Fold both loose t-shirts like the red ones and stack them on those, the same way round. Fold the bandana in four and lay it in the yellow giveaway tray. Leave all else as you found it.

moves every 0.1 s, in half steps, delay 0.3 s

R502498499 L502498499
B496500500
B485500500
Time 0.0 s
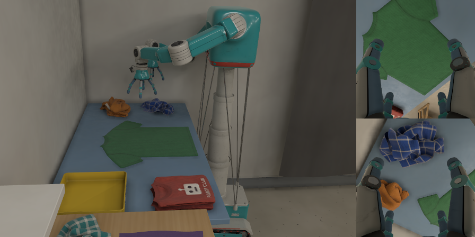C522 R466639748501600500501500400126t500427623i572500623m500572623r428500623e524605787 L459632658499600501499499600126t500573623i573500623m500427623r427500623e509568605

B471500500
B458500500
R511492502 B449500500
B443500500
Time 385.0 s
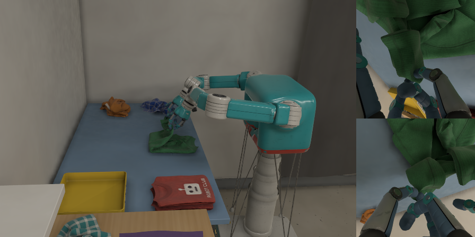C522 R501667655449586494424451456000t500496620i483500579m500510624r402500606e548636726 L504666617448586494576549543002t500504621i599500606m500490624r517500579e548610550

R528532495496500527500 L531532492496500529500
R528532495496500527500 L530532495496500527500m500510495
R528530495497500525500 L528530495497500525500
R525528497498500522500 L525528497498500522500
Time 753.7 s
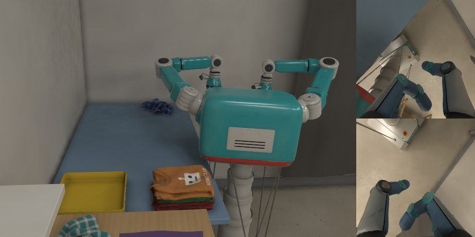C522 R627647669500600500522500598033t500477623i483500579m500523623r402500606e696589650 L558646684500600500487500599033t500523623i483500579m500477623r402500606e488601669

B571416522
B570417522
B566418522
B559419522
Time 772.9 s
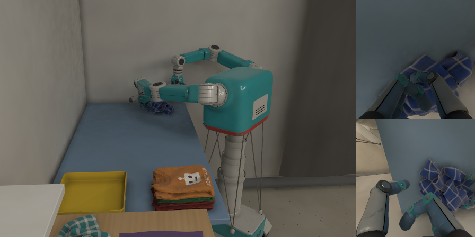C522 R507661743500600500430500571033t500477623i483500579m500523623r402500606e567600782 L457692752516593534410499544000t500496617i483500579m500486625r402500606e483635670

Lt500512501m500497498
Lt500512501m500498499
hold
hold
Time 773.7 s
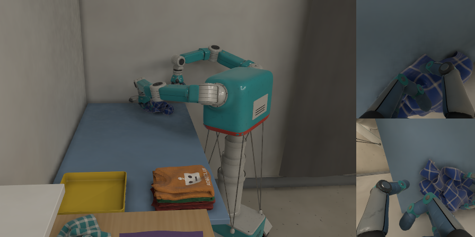C522 R507661743500600500430500571033t500477623i483500579m500523623r402500606e567600782 L457692752516593534410499544029t500519620i483500579m500477623r402500606e483635670

Lt500506503m500498500
hold
hold
hold
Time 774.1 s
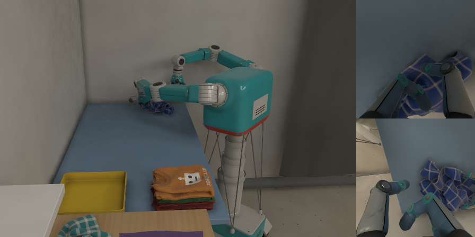C522 R507661743500600500430500571033t500477623i483500579m500523623r402500606e567600782 L457692752516593534410499544031t500521621i483500579m500477623r402500606e483635670

hold
hold
hold
hold
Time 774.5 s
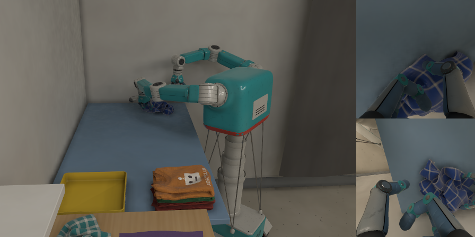C522 R507661743500600500430500571033t500477623i483500579m500523623r402500606e567600782 L457692752516593534410499544036t500525623i483500579m500475623r402500606e483635670

hold
hold
L500502504500502500500
L498508507
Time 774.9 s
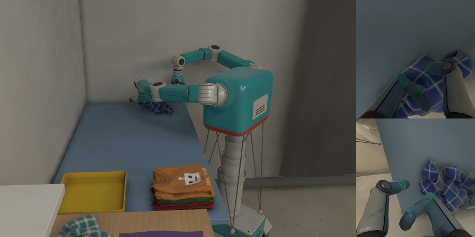C522 R507661743500600500430500571033t500477623i483500579m500523623r402500606e567600782 L457692752516593534410499544036t500525623i483500579m500475623r402500606e483635670

L500508504
L500506500500500500500
hold
hold
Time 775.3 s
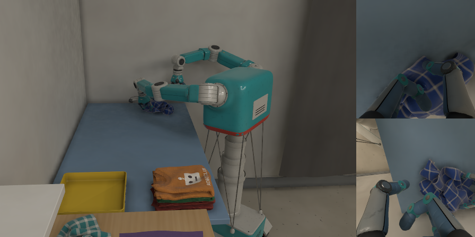C522 R507661743500600500430500571033t500477623i483500579m500523623r402500606e567600782 L457694753517593534411500545036t500525623i483500579m500475623r402500606e485636674

Lt500494500m500502500
Lt500492500m500507501
Lt500488499
Lt500490499m500507501
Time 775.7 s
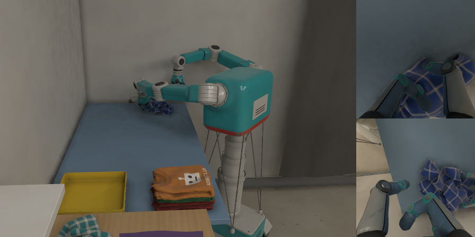C522 R507661743500600500430500571033t500477623i483500579m500523623r402500606e567600782 L457694753517593534411500545035t500524623i483500579m500475623r402500606e486636674

Lt500499500m500508500
Lt500504500m500509498
hold
Lt500504500m500502497
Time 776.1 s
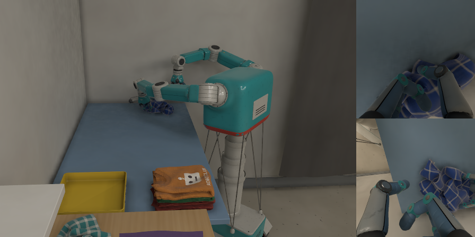C522 R507661743500600500430500571033t500477623i483500579m500523623r402500606e567600782 L457694753517593534411500545018t500512623i483500579m500481624r402500606e486636674

Lt500501500m500493500
Lt500498497m500492500
Lt500499497m500494501
Lt500498497m500498501
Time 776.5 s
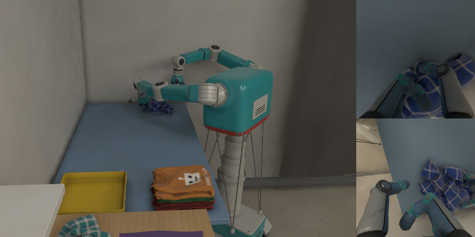C522 R507661743500600500430500571033t500477623i483500579m500523623r402500606e567600782 L457694753517593534411500545017t500517622i483500579m500487622r402500606e486636674

Lt500498499m500499502
Lt500491500
Lt500488500m500507500
Lt500488499m500507500
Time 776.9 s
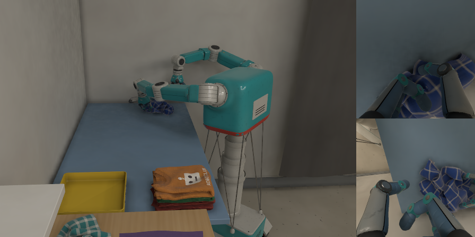C522 R507661743500600500430500571033t500477623i483500579m500523623r402500606e567600782 L457694753517593534411500545019t500515619i483500579m500482623r402500606e486636674

Lm500507500
Lm500507500
Lm500508499
Lm500508498
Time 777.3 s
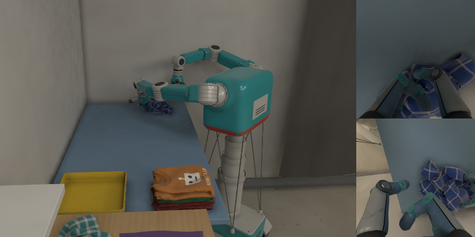C522 R507661743500600500430500571033t500477623i483500579m500523623r402500606e567600782 L457694753517593534411500545000t500502619i483500579m500488623r402500606e486636674

hold
hold
Lt500497498
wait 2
L500494500
L500488500
hold
L502492499
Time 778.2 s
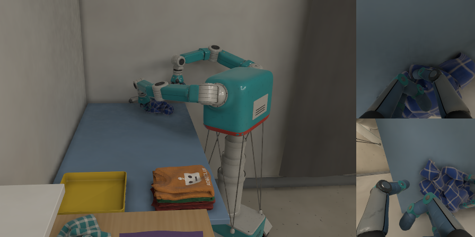C522 R507661743500600500430500571033t500477623i483500579m500523623r402500606e567600782 L457694753517593534411500545000t500503620i483500579m500491624r402500606e486636674

hold
hold
Lm500511495
Lm500510494
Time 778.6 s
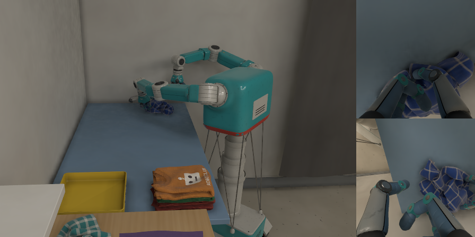C522 R507661743500600500430500571033t500477623i483500579m500523623r402500606e567600782 L457693753517593534411500545000t500503620i483500579m500491624r402500606e485635674

Lm500508495
Lm500507495
hold
Lm500508495
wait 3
L500482496498500501500
L498466494496498501500
L497454493494498502500
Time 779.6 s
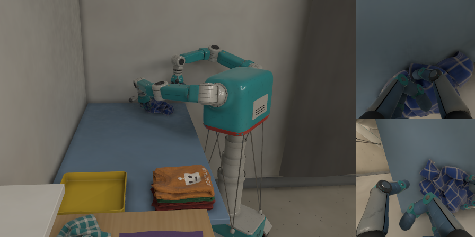C522 R507661743500600500430500571033t500477623i483500579m500523623r402500606e567600782 L457693753517593534411500545000t500503619i483500579m500491623r402500606e485635674

L496448491494498500500e493464498
L495444487492496501500
L491440482490496502500
L491442478490496502500
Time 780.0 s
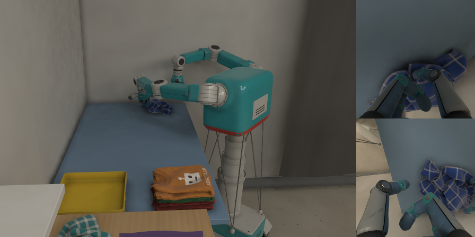C522 R507661743500600500430500571033t500477623i483500579m500523623r402500606e567600782 L456686752515594531410500544000t500503619i483500579m500491623r402500606e483630673

L488440475490494502500
L486442469488492502500
L484440463486490503500
L481442458486488503500
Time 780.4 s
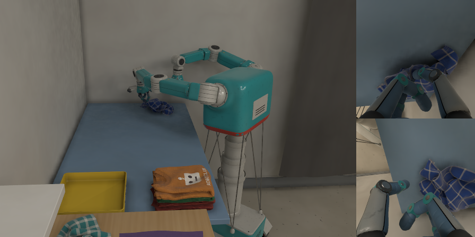C522 R507661743500600500430500571033t500477623i483500579m500523623r402500606e567600782 L454674748513596525409502541000t500503619i483500579m500491623r402500606e482622671

L479446452487488505500
L478450449487488505500
L477452447487486505500
L477456447487486505500
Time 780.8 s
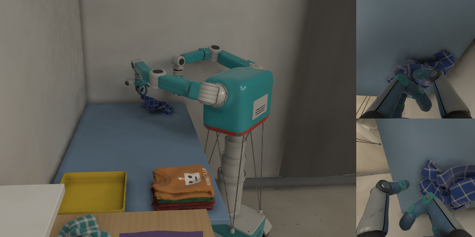C522 R507661743500600500430500571033t500477623i483500579m500523623r402500606e567600782 L449662740509598516406504533000t500503619i483500579m500491623r402500606e479615667

L477462447489486504500
L478468449489488504500e490476474
L479474452489488504500e494478472
L484478459491490504500
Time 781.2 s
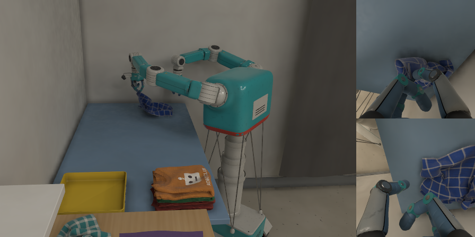C522 R507661743500600500430500571033t500477623i483500579m500523623r402500606e567600782 L444652728504600507403502523000t500503619i483500579m500491623r402500606e476610661

L486482465494492502500
L491488478496494501500
hold
hold
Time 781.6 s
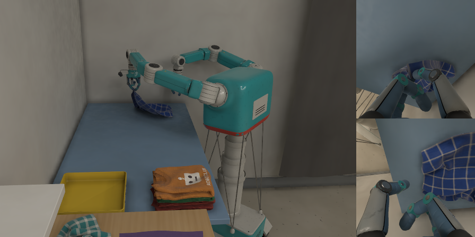C522 R507661743500600500430500571033t500477623i483500579m500523623r402500606e567600782 L439648719501600501401501514000t500503619i483500579m500491623r402500606e474606656

hold
hold
hold
hold
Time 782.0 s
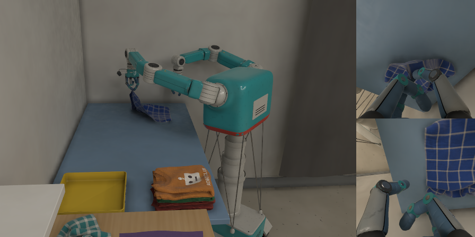C522 R507661743500600500430500571033t500477623i483500579m500523623r402500606e567600782 L439647717500600499401500512000t500503619i483500579m500491623r402500606e474606655

hold
hold
hold
hold
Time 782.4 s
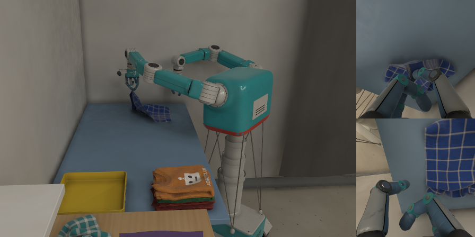C522 R507661743500600500430500571033t500477623i483500579m500523623r402500606e567600782 L439647717500600499401501512000t500503619i483500579m500491623r402500606e474606655

R499496492500494500500
R496498484500486500500
R494500479499482498500
R491502478497480499500
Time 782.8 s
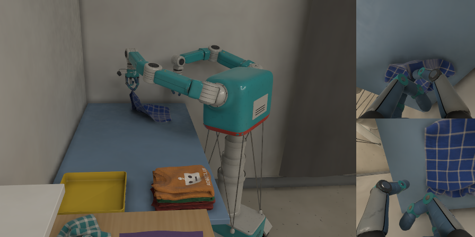C522 R507661743500600500429500571033t500477623i483500579m500523623r402500606e567600782 L439647717500600499401501513000t500503619i483500579m500491623r402500606e474606655

R491504476497476499500
R489506472498474501500
R486508469498472501500
R485512467498470501500
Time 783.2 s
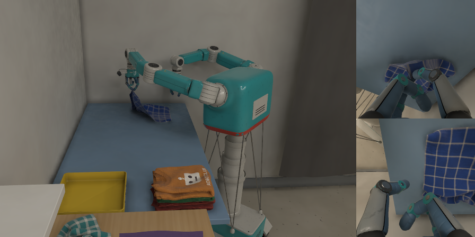C522 R505661738501600499420501560033t500477623i483500579m500523623r402500606e564602779 L439647717500600499401501513000t500503619i483500579m500491623r402500606e474606655

R484518465497468499500
R484520465497466499500
R484524465496466501500
R482526464496466501500
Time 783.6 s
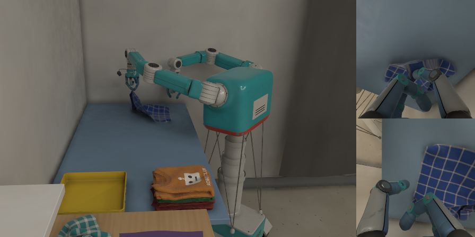C522 R502664733501600498410502544033t500477623i483500579m500523623r402500606e561605775 L439647717500600499401501513000t500503619i483500579m500491623r402500606e474606655

R482528466496466501500
R482530466496466501500
R483530468497468503500
R483530468497470503500
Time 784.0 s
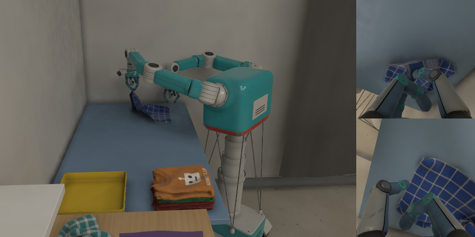C522 R497670724503600495401503516033t500477623i483500579m500523623r402500606e555611767 L439647717500600499401500513000t500503619i483500579m500491623r402500606e474606655

R484532470496472501500
R485536472498474501500e491524465
R486540475499476503500e491520467
R488540479497478503500
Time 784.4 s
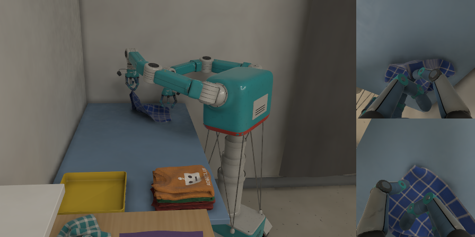C522 R493678717503600493400502492033t500477623i483500579m500523623r402500606e552618759 L439647717500600499401500513000t500503619i483500579m500491623r402500606e474606655

R489538483497482503500
R492532486499486503500
R495518491501490502500
hold
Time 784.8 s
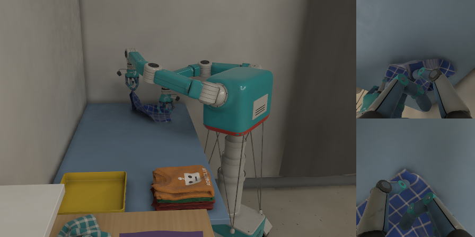C522 R490687712503600492403500475033t500477623i483500579m500523623r402500606e550623753 L439647717500600499401500513000t500503619i483500579m500491623r402500606e474606655

Re500508500
hold
hold
R500508496496512500500
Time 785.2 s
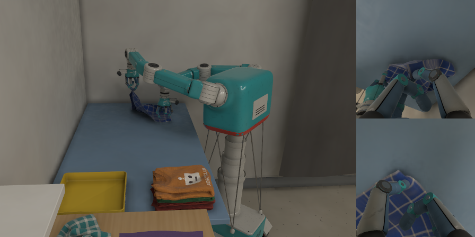C522 R489690711502600492405499469033t500477623i483500579m500523623r402500606e550625751 L439647717500600499401501513000t500503619i483500579m500491623r402500606e474606655

R499520496493520498500
R499522498493514498500
R499514498
R499506498
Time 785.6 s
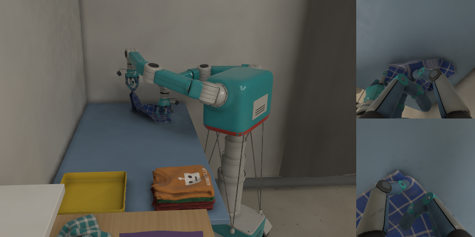C522 R489692711502599490403499474033t500477623i483500579m500523623r402500606e550628751 L439647717500600500401501513000t500503619i483500579m500491623r402500606e474606655

R502502499
hold
hold
hold
